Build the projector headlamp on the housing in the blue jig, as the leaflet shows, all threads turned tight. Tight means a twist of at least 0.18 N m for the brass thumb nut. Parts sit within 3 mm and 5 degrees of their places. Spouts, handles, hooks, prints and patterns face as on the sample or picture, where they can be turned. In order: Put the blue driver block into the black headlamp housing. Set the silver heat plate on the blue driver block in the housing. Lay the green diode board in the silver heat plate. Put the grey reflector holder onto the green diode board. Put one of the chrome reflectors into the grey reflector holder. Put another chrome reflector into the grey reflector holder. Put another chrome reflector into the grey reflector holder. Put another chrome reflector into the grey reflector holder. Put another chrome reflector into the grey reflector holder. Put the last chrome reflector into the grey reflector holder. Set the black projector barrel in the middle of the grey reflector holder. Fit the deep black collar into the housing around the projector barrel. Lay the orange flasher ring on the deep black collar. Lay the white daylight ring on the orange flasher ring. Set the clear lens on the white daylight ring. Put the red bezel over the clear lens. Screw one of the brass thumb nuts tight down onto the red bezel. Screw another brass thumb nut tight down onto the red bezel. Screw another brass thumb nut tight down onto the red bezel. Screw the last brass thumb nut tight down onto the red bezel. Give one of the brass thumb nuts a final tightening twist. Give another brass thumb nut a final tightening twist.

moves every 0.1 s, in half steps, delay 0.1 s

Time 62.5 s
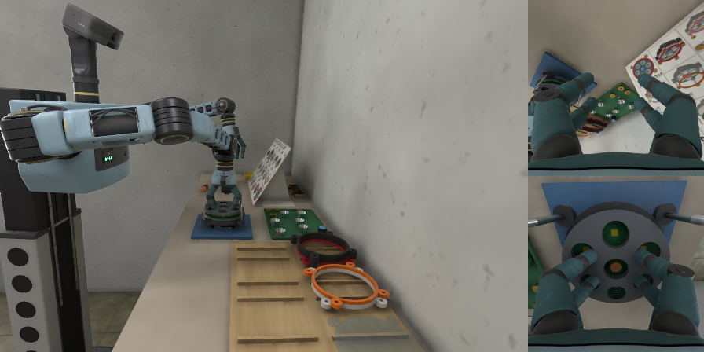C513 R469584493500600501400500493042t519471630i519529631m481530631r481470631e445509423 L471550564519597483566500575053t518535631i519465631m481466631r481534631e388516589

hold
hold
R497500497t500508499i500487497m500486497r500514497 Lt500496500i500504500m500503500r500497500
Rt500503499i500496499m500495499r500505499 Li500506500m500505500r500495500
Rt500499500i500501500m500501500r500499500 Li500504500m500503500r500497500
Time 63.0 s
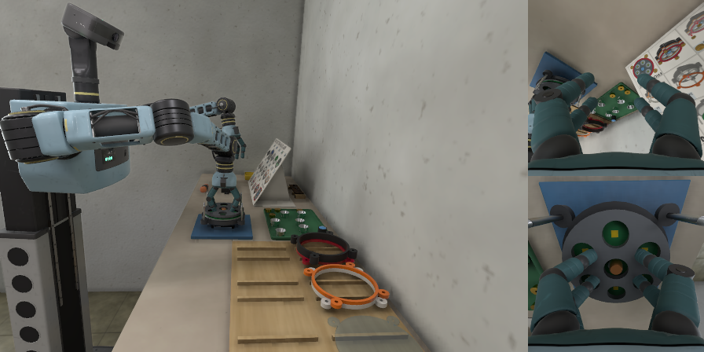C513 R469585493500600501400500492042t519471630i519529631m481530631r481470631e445509423 L471550564519597483566500575050t518533631i519466631m481467631r481533631e388517589

Rt500497500i500503500m500503500r500497500 Lt500496499i500506499m500506499r500494499
Rt500495500i500505500m500505500r500495500 Lt500499500i500501500m500500501r500499500
Rt500492500i500508500m500508500r500492500 Li500499500m500499500r500501500
Rm500506500r500492500 Lt500501501
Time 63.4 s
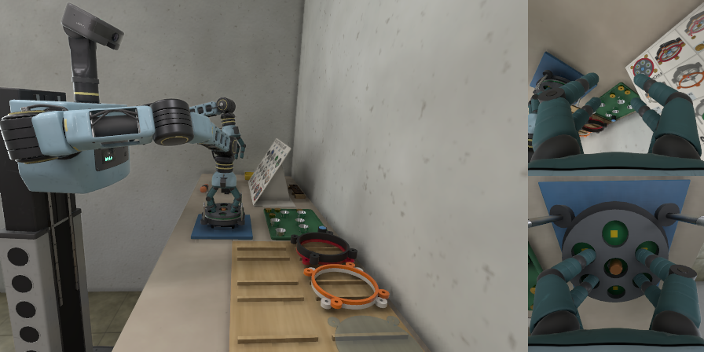C513 R469585493500600501400500492052t519465630i519534631m481535631r481466631e445509423 L471550564519597483566500575043t518530631i519471631m481470631r481529631e388516589

Rt500496500i500504500r500492500 Lm500499500
Rm500501500
hold
R499496499t500500501
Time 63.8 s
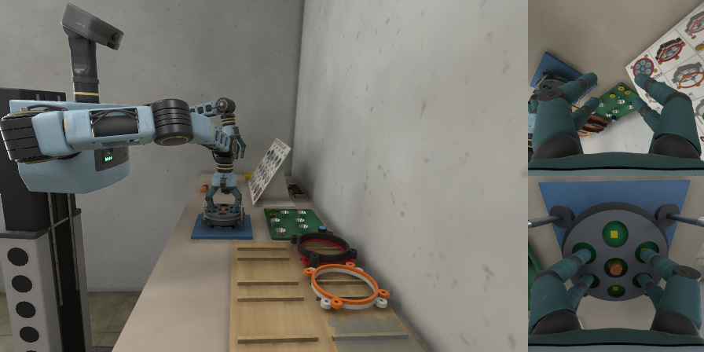C513 R469585493500600501400500493060t519462630i519538631m481538631r481459631e445509423 L471550564519597483566500575045t518530631i519469631m481469631r481531631e388516589

R499476499r500501500
R499454499r500503500
R499428496
R499412490500504500500t500494500i500507500m500507500r500496500
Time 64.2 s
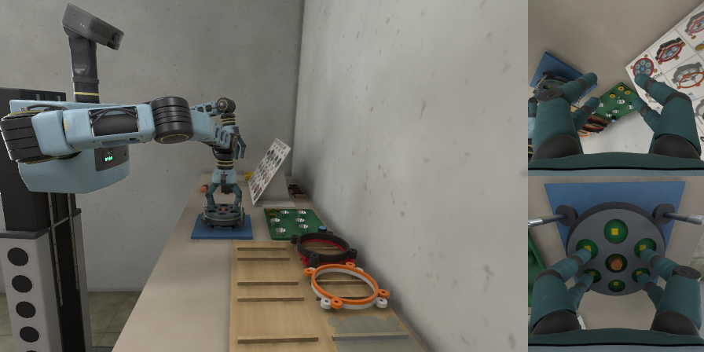C513 R469579493500600501400500493060t519462631i519538631m481538631r481461631e445506422 L471551564519597483566500575045t518530631i519469631m481469631r481531631e388517589

R506410472500512500500t500482500i500519500m500518500r500483500
R515418449500524500500t500471499i500530499m500529499r500471499
R524438427500534500500t499465491i500537491m500537491r500464491
R528454411500542500500t499472489i500530489m500531489r500470489
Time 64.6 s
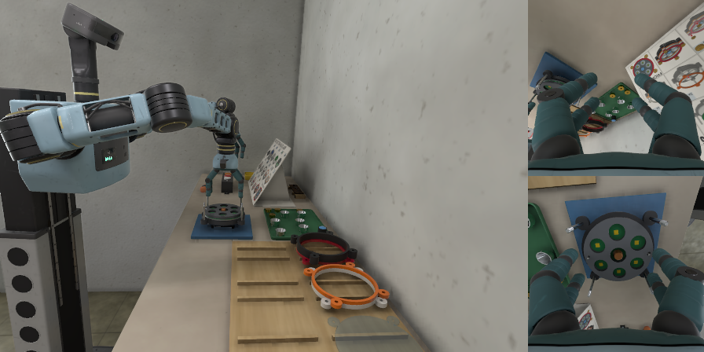C513 R471568489500600501400500500103t519439632i519558631m481558631r481442631e444501418 L471550564519597483566500575045t518530631i519469631m481469631r481531631e388517589

R531468403500548500500t500483490
R531472400499550501500
R531476397499550501500e491474428
R531476397499550501500
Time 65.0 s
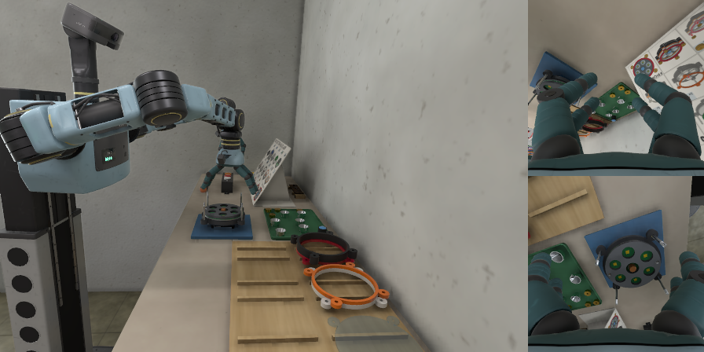C513 R476562474500600501403500526112t519417620i519582621m481582621r481418621e445496405 L471550564519597483566500575045t518530631i519469631m481469631r481531631e388517589

R531476397499550501500
R531474397499550501500 L500500494
R533474399499550501500 L510508482500496500500
R533476399500550500500 L525518462499492499500
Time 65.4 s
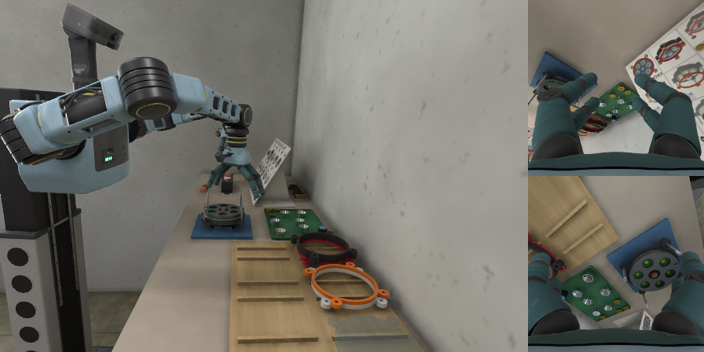C513 R483558456500600501416499554112t519417620i519583621m481583621r481417621e442492391 L471551564520597483566500575045t518530631i519469631m481469631r481531631e388517589

R533476399500550500500 L543534436497486497500
R534476397499550499500 L562548412497480494500
R531476397497548500500 L575558394497476494500
R531476397499548501500 L584564382496472493500
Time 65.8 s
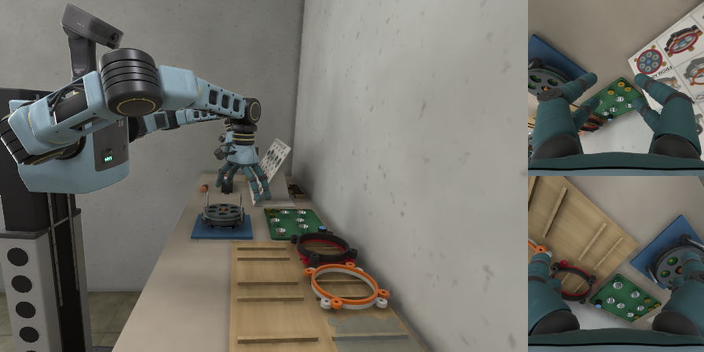C513 R488555442500600501431499573112t519417620i519583621m481583621r481417621e440491383 L479556554522596483560500580045t518530631i519469631m481469631r481531631e393516588

R531476397499550501500 L587566377496472493500
R533476399500550500500 L587568374496472493500e610492449
R533476399499550499500 L587568374496472493500
R531476397499550499500 L587568374496470493500
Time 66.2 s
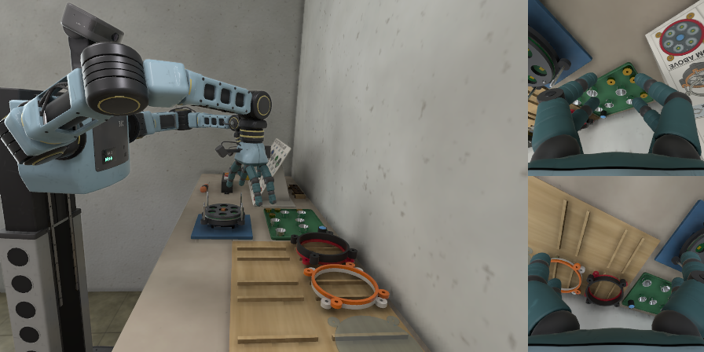C513 R493551426500600501454499589112t519417620i519583621m481583621r481417621e436490376 L493567536526595486547500588045t518530631i519469631m481469631r481531631e409515583

R531476397500550500500 L587568374496470490500
R531476400499548501500 L587568374496472490500
R528478411499544501500 L585566378497472491500
R522482428497536500500t500498499i500503498m500502498r500497498 L581562385497474491500
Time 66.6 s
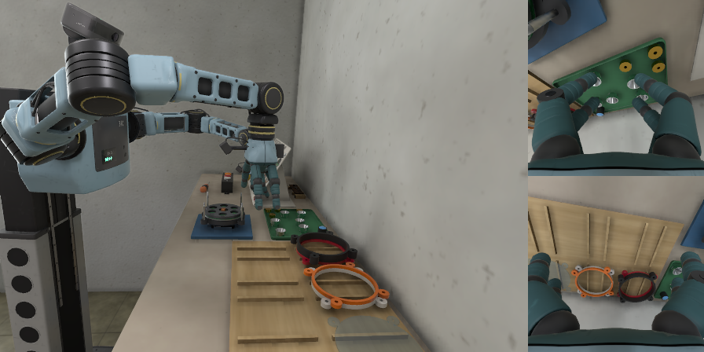C513 R499547410500600501479499598112t519417620i519583621m481583621r481417621e433490370 L508578517532594489533500595045t518530631i519469631m481469631r481531631e427515570

R512488452499524499500 L566550405497478491500
L549538427499484493500
L529522455
L513510476499494496500
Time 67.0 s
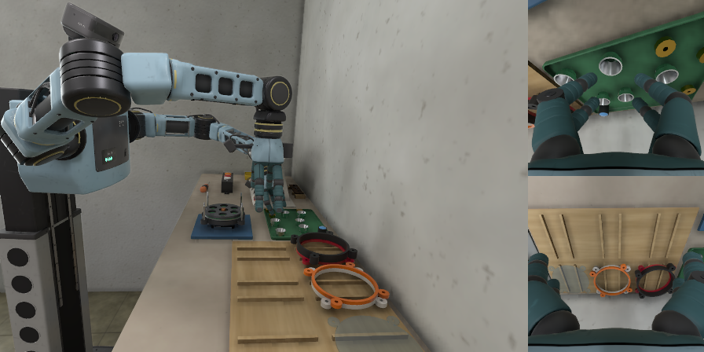C513 R502546403500600500492500600112t519415619i519584620m481584620r481416620e432491368 L518586502535593492522500598045t518530631i519469631m481469631r481531631e439519555

hold
hold
hold
hold
hold
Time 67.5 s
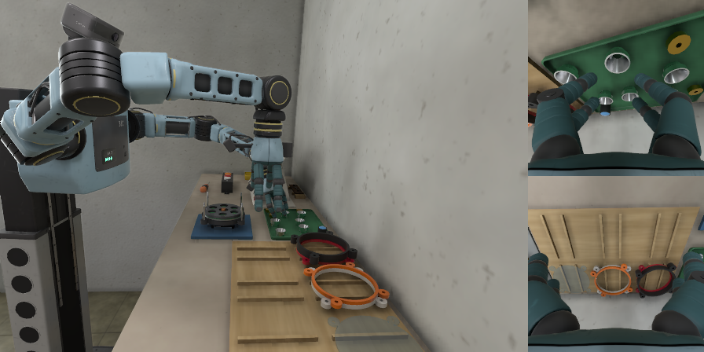C513 R501545403500600500493500600112t519415619i519584620m481584620r481416620e432491368 L520587500537593492520500598045t518530631i519469631m481469631r481531631e441520552

hold
R497498503 L499498504
hold
L499500504
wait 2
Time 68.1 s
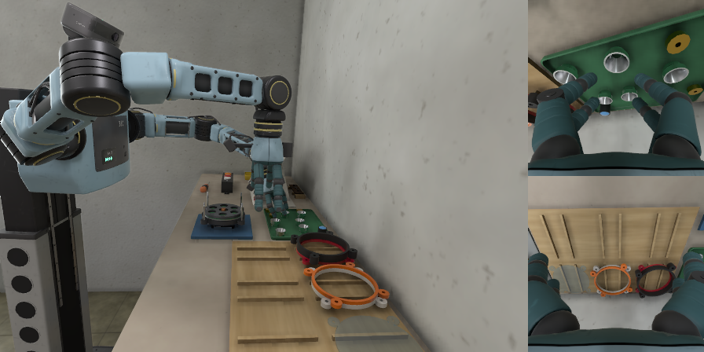C513 R501545403500600500493500600112t519415619i519584620m481584620r481416620e432491368 L520587501537593492520500598045t518530631i519469631m481469631r481531631e441521552

L499498501
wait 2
L497514500
L497532500
L497542500
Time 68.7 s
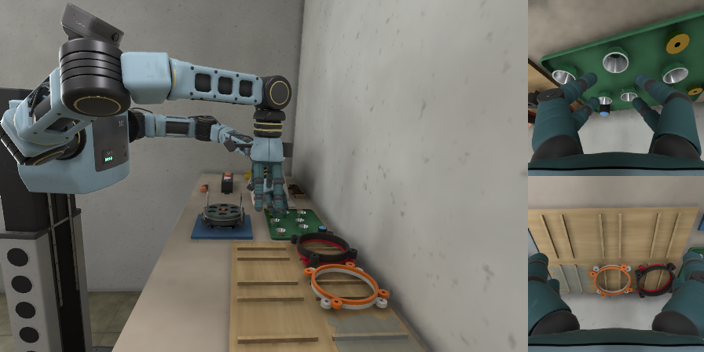C513 R501545403500600500493500600112t519415619i519584620m481584620r481416620e432491368 L520588501537593492520500598045t518530631i519469631m481469631r481531631e441521552

L497542500t500494500i500506500m500506500r500494500
L497530500t500498500i500502500m500502500r500498500
Lt500495499i500508499m500508499r500493499
Lt500494500i500505500m500505500r500495500
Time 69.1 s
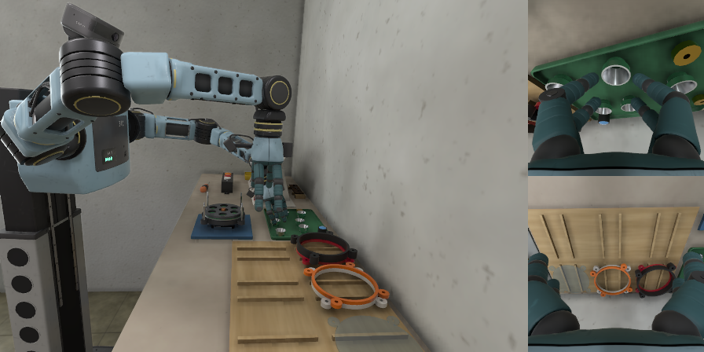C513 R502545403500600500493500600112t519415619i519584620m481584620r481416620e432491368 L520594501537593492520500598039t518527631i519472631m481472631r481528631e441524551

Lt500495500i500505500
Lt500498500i500501500m500504500r500496500
Lt500502500i500499500m500504500r500496500
Lt500498500i500503500m500501500r500499500
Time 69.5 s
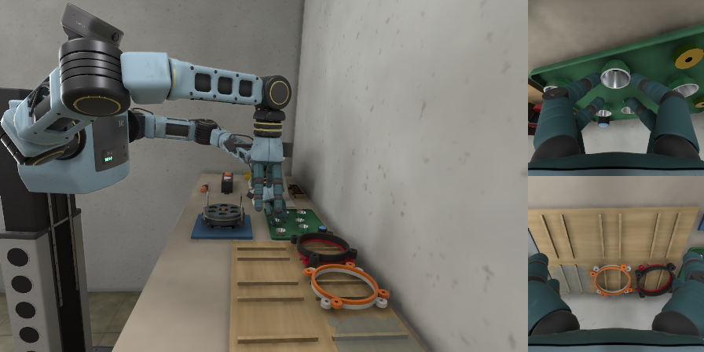C513 R501545403500600500493500600112t519415619i519584620m481584620r481416620e432491368 L520595501537593492520500598033t518524631i519475631m481478631r481523631e441524551

Lt500494499i500508499m500505499r500495499
Lt500491498i500512497m500508497r500492498
L499496501
L499484501t500492498i500512497m500507498r500494498
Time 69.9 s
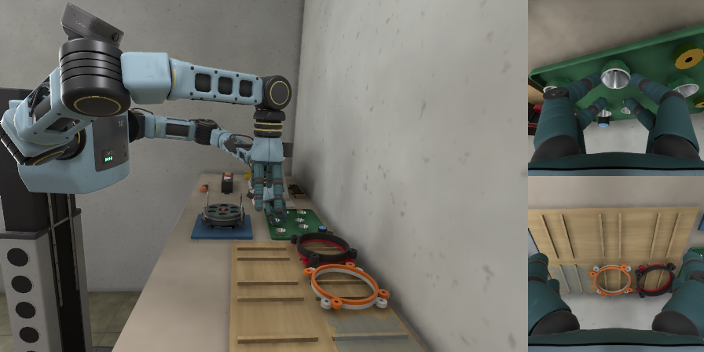C513 R501545403500600500493500600112t519415619i519584620m481584620r481416620e432491368 L520595501537593492520500598031t518523631i519476631m481483629r481517630e441524551

L497466500
Re504502504 L492438500500506500500m500502500e497468508
L483414500500514500500
L462394498500532500500
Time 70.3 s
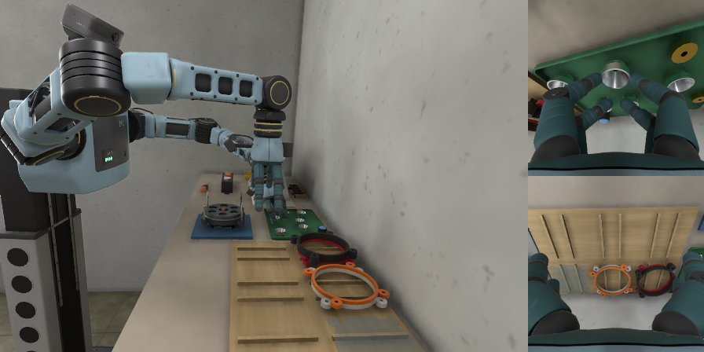C513 R502545403500600500493500600112t519415619i519584620m481584620r481416620e432491368 L520589501537593492521500598030t518522631i519476631m481488628r481513628e440520553

L438386496501552501500
L417386495501574501500
L401396493500588500500
L391418491500600500500
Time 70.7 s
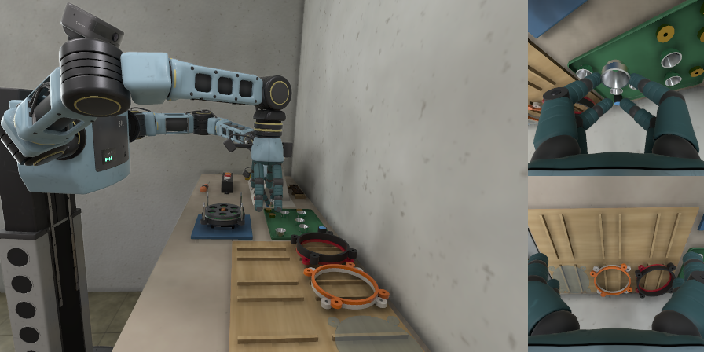C513 R501545403500600500493500600112t519415619i519584620m481584620r481416620e432491368 L512574500534593484543500590030t518522631i519476631m481488628r481513628e436515560

L384442490500606500500
R499500501 L381468490501608501500
L383490488500606503500
L395522490500594503500
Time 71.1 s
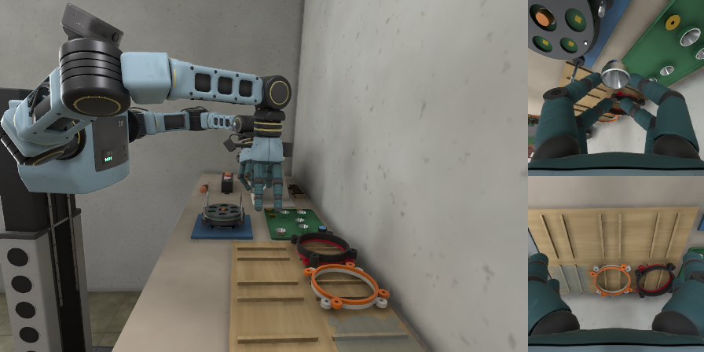C513 R501545403500600500493500600112t519415619i519584620m481584620r481416620e432491368 L495563498522593469583499555030t518522631i519476631m481488628r481513628e428513569

L414550492499578501500
L442566495499552501500e491522508
L469562497
L486542500
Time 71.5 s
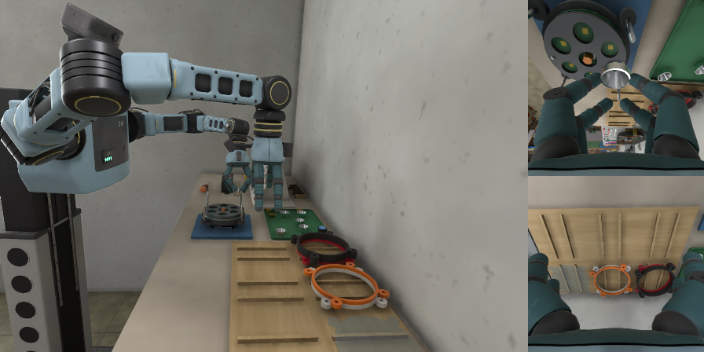C513 R502545403500600500493500600112t519415619i519584620m481584620r481416620e432491368 L480570496505593463599499511030t518522631i519476631m481488628r481513628e425517573

L493524498
hold
L497502500
hold
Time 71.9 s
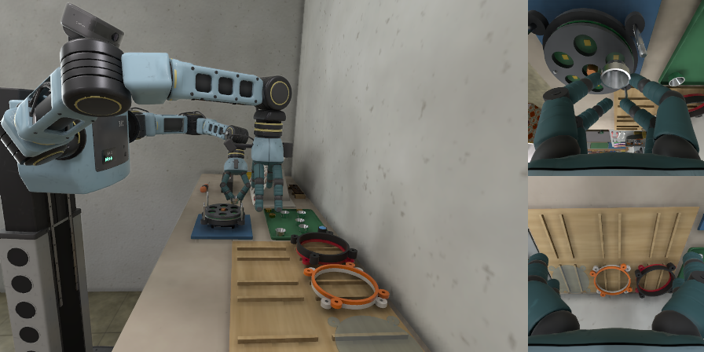C513 R502545403500600500493500600112t519415619i519584620m481584620r481416620e432491368 L479574496503593462600500508030t518522631i519476631m481488628r481513628e425518573

hold
L499504499
L497512497
L497520497
L499526499
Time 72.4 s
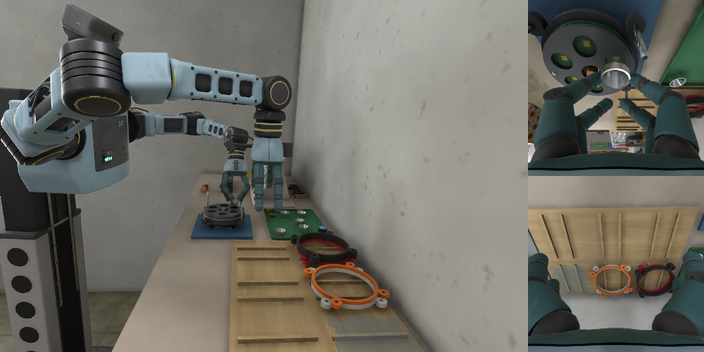C513 R502545403500600500493500600112t519415619i519584620m481584620r481416620e432491368 L479576496503593463600500508030t518522631i519476631m481488628r481513628e425519573

L499528499
L497526500t500494499i500509498
L497518500t500498499i500503499
Lt500501500i500499500m500499500r500501500
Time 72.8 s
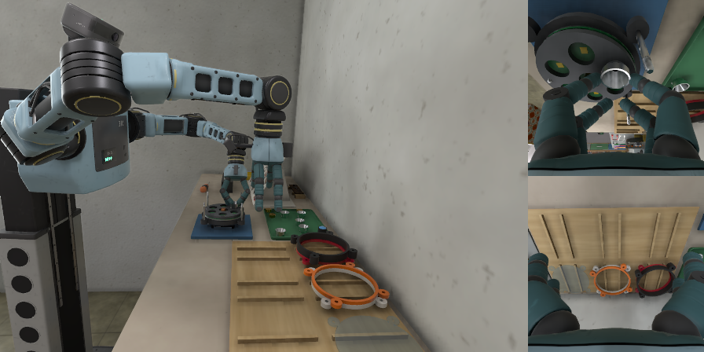C513 R502545403500600500493500600112t519415619i519584620m481584620r481416620e432491368 L479580496503593463600500508031t518522631i519475631m481488628r481513628e425520572

Lt500503500i500497500m500497500r500503500
Lt500505500i500495500m500494500r500506500
Lt500509500i500491500m500485502r500513502
Lt500506500i500495500m500485503r500513503
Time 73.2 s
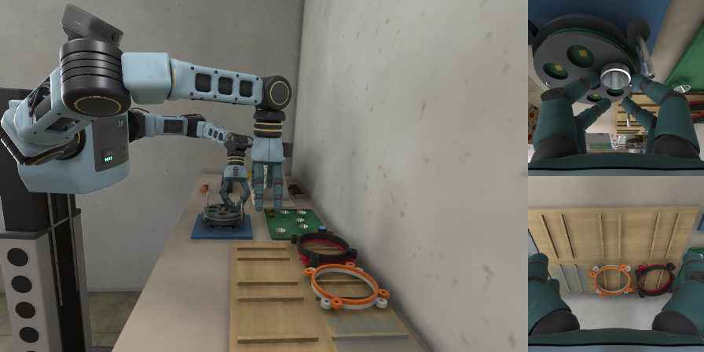C513 R502545403500600500493500600112t519415619i519584620m481584620r481416620e432491368 L479581496503593463600500508038t518526631i519472631m481485628r481517628e425520572

Li500499500m500488502r500511502
Lm500493501r500507501
hold
hold
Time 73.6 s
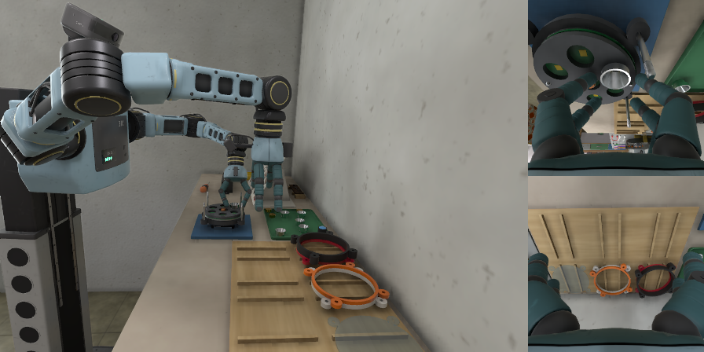C513 R502545403500600500493500600112t519415619i519584620m481584620r481416620e432491368 L479581496503593463600500508046t518531631i519469631m481471631r481529631e425520572

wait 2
L497480500
L500458500
L507426504500494500500
L521408513500482500500
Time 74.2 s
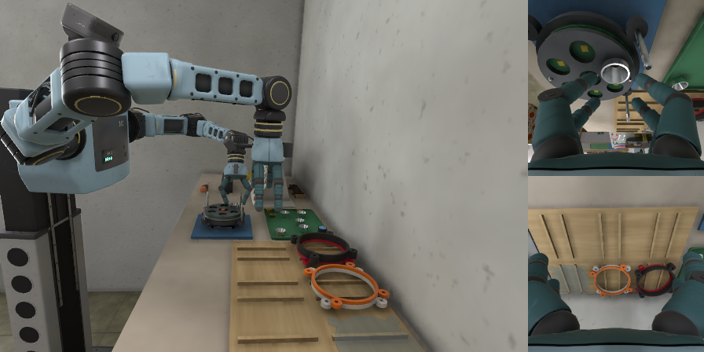C513 R502545403500600500493500600112t519415619i519584620m481584620r481416620e432491368 L479577496503593463600500508046t518531631i519469631m481470631r481530631e425520573

L553420529500456500500
L586446545500430500500
L609480558500410500500
L621506564500400500500e520490481
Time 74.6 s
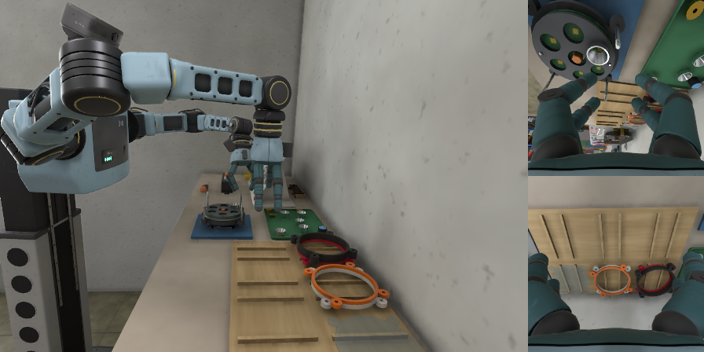C513 R501545403500600500493500600112t519415619i519584620m481584620r481416620e432491368 L490566502514593465592500539046t518531631i519469631m481470631r481530631e425515572

L621530564500398500500
L619548563500402497500
L614564560500404497500
L609576558503408497500
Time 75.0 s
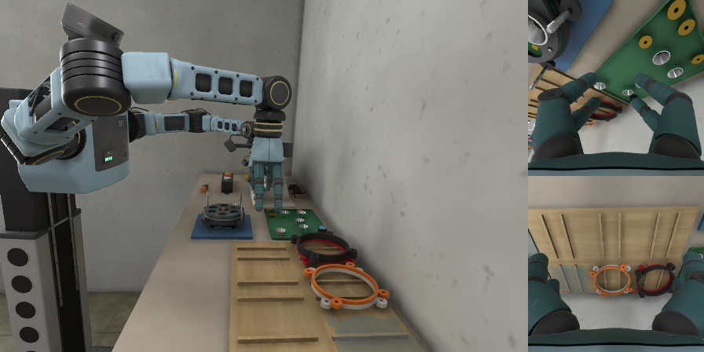C513 R502545403500600500493500600112t519415619i519584620m481584620r481416620e432491368 L510572512529593477559501581046t518531631i519469631m481470631r481530631e430516568

L602578554501414499500
L594574548503422497500
L576560541501434496500
L558546531501450496500
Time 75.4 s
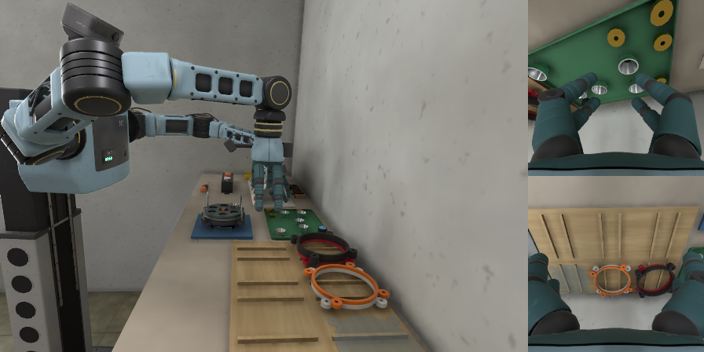C513 R502546403500600500493500600112t519415619i519584620m481584620r481416620e432491368 L526583521536593493519501598046t518531631i519469631m481470631r481530631e438520558

L534528520500468497500
hold
L504506504501494499500
hold
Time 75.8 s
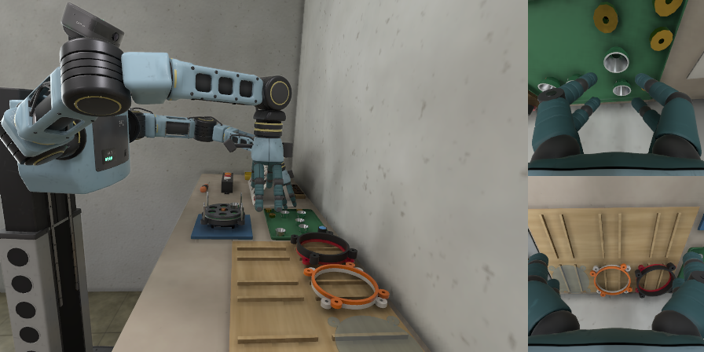C513 R502545403500600500493500600112t519415619i519584620m481584620r481416620e432490368 L530587524537593497505501600046t518531631i519469631m481470631r481530631e440522554

hold
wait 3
L497498497
hold
hold
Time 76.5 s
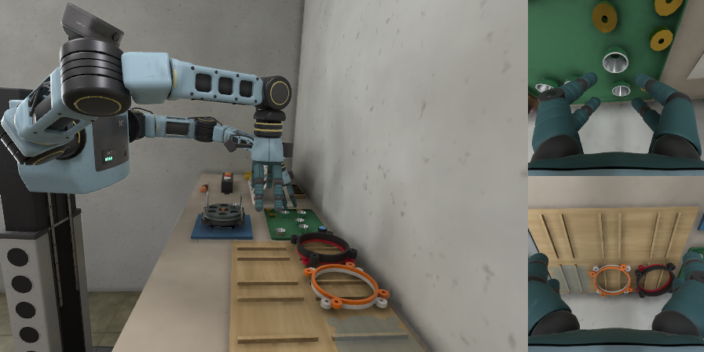C513 R502545403500600500493500600112t519415619i519584620m481584620r481416620e432491368 L531587524537593498505500600046t518531631i519469631m481470631r481530631e440522554

hold
hold
L497516500
L497534500
L497544500
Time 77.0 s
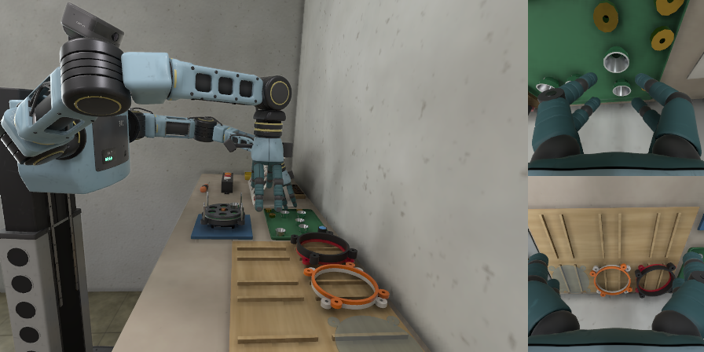C513 R502545403500600500493500600112t519415619i519584620m481584620r481416620e432491368 L531588523537593498505500600046t518531631i519469631m481470631r481530631e440523553

L497542500t500494500i500506500m500506501r500495501
L496530501t500498500i500503499m500502500r500499500
Lt500495499i500508498m500507499r500493499
Lt500495500i500506500m500506500r500495500
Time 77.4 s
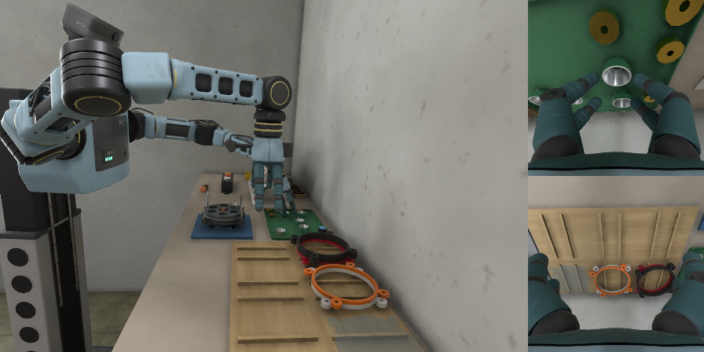C513 R502545403500600500493500600112t519415619i519584620m481584620r481416620e432491368 L531595523537593498505500600039t518528631i519473631m481473631r481528631e440525552

Li500504500m500505500
Lt500496501i500503501m500504501r500496501
Lt500499500i500501500m500501500r500499500
Lt500497499i500506499m500505499r500496499
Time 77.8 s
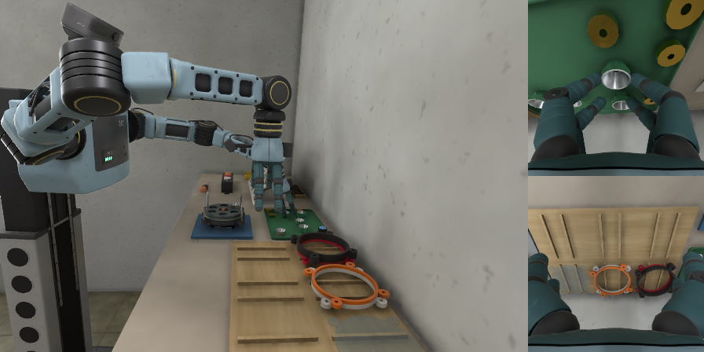C513 R501545403500600500493500600112t519415619i519584620m481584620r481416620e432491368 L530595523537593498505500600032t518524632i519476631m481479631r481522631e440525552

Lt500493498i500511497m500509497r500491497
hold
L497496500t500492498i500512497m500507498r500493498
L497480500
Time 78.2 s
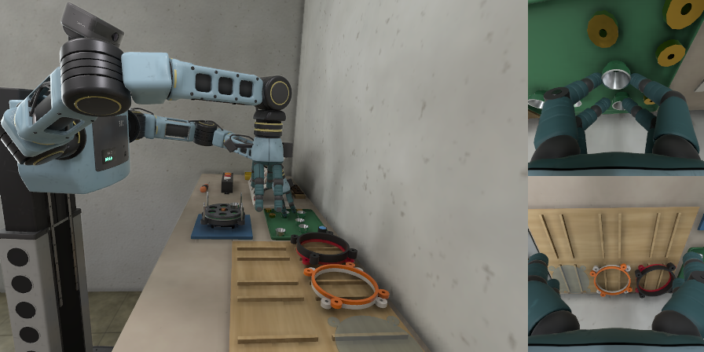C513 R502545403500600500493500600112t519415619i519584620m481584620r481416620e432491368 L531595523537593498505500600030t518523631i519477631m481486629r481515629e440525552

L496458499
L483428494500506500500
L463406485500514500500e481452538
L430398473500530500500
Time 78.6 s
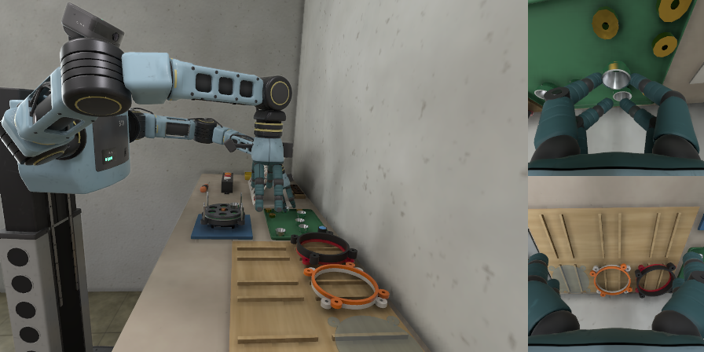C513 R502546403500600500493500600112t519415619i519584620m481584620r481416620e432491368 L530588523537593498507500600030t518523631i519477631m481489628r481513628e440523554

L399400462500542500500
L376406453500552500500
L365410450499558501500
L358422446500562503500
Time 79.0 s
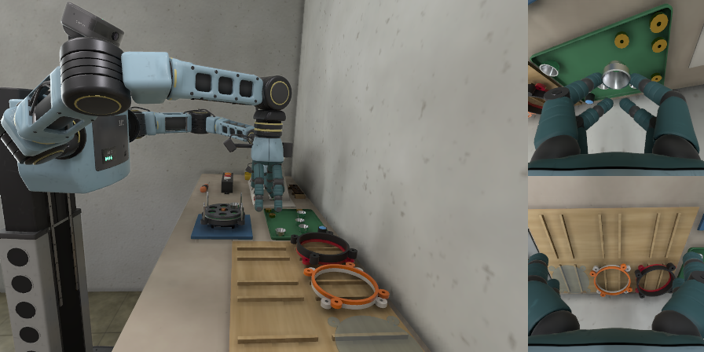C513 R501545403500600500493500600112t519415619i519584620m481584620r481416620e432490368 L512571516537592488532500595030t518523631i519477631m481489628r481513628e430514567

L352438443500564503500
L347458440500566503500e447486543
Re501498507 L343476438500568503500
L340490438500570503500
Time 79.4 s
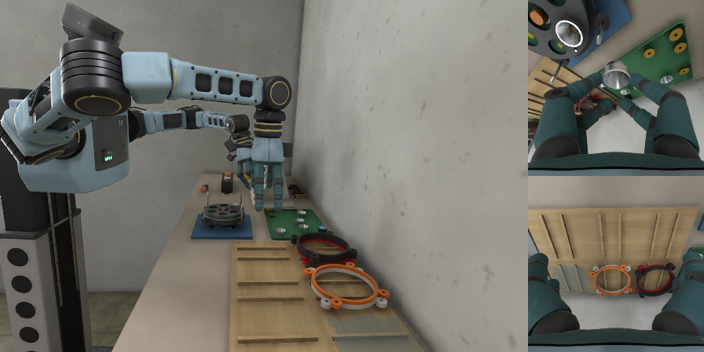C513 R502546403500600500493500600112t519415619i519584620m481584620r481416620e432491369 L489563506530593477562499578030t518523631i519477631m481489628r481513628e421512576

L343502438500568503500
L357524444500562503500
L379548453500552503500
L418564468499536501500
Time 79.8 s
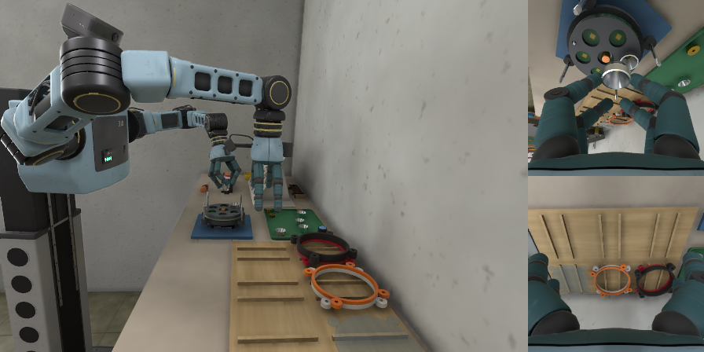C513 R501545403500600500493500600112t519415619i519584620m481584620r481416620e432490369 L466565497521593469585499553030t518523631i519477631m481489628r481513628e415513579

L455566482
L479548493
L492528497
hold
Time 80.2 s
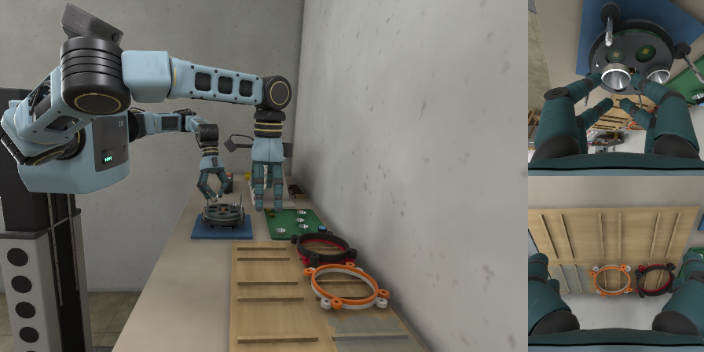C513 R502545403500600500493500600112t519415619i519584620m481584620r481416620e432490369 L461574495518593467589500545030t518523631i519477631m481489628r481513628e415516580

hold
L497500500
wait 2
L497506500
L497512500501500501500
L497522500
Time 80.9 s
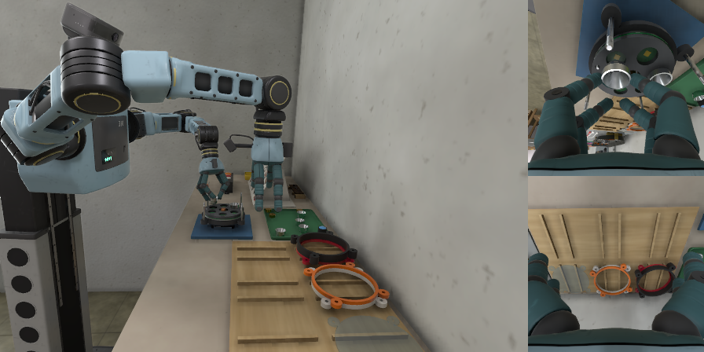C513 R502545403500600500493500600112t519415619i519584620m481584620r481416620e432490369 L461575495517593466589500545030t518523631i519477631m481489628r481513628e415517580

L499526501
L499528501
L497524500t500495499i500509498
L497518500t500498499i500503499
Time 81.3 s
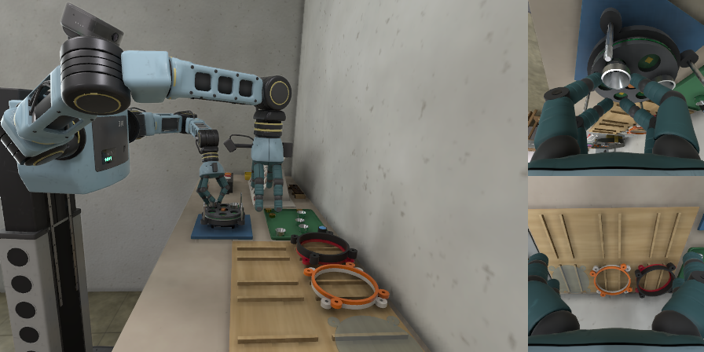C513 R502545403500600500493500600112t519415619i519584620m481584620r481416620e432490369 L461579495517593467589500545030t518523631i519477631m481489628r481513628e415518580

Lt500501500i500499500m500499500r500501500
Lt500503500i500497500m500497500r500503500
Lt500506500i500494500m500494500r500506500
Lt500508500i500491500m500485502r500514502
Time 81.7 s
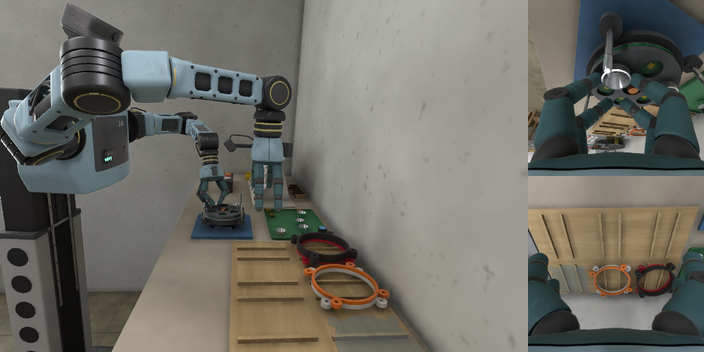C513 R502545403500600500493500600112t519415619i519584620m481584620r481416620e432490369 L461581495517593467589500545032t518524631i519476631m481488628r481514628e415519580

Lt500505500i500491500m500485502r500514502
Li500493500m500487502r500511502
Li500499500r500507501
Li500502500m500496501
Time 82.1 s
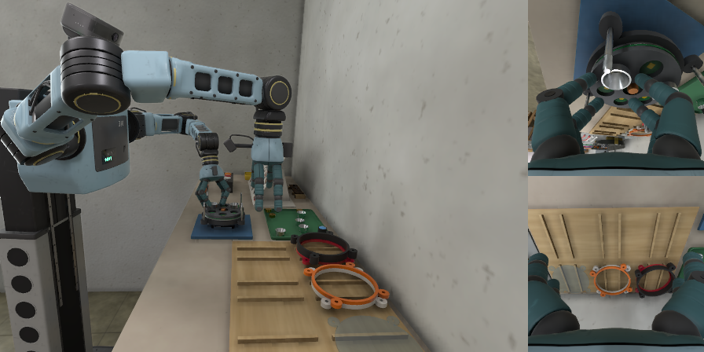C513 R502545403500600500493500600112t519415619i519584620m481584620r481416620e432490369 L461581495517593467589500545047t518531631i519467631m481474630r481527630e415519580

hold
hold
L499480499m500499500
L499460499
L497432500
